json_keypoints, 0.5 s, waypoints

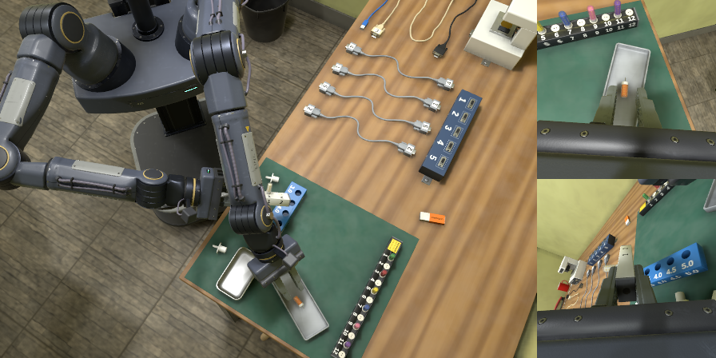R 550 114 124, 30 92 -27, 52 -39 -76, 19. L 770 136 67, 60 20 -78, 32 -95 0, 25. Camera 935 40 1084, -39 12 -91, 33 95 -2
{"right": {"points": [514.1, 3.9, 157.1, 539.6, 121.5, 139.3, 559.9, 106.0, 109.5]}, "left": {"points": [698.6, 111.9, 160.7, 777.2, 114.9, 67.4, 762.9, 157.1, 67.4]}}

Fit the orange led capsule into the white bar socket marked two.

{"right": {"points": [513.6, 4.9, 157.2, 544.1, 118.7, 132.2, 554.4, 110.9, 117.0]}, "left": {"points": [714.0, 119.1, 113.4, 792.7, 122.1, 20.1, 778.4, 164.3, 20.1]}}
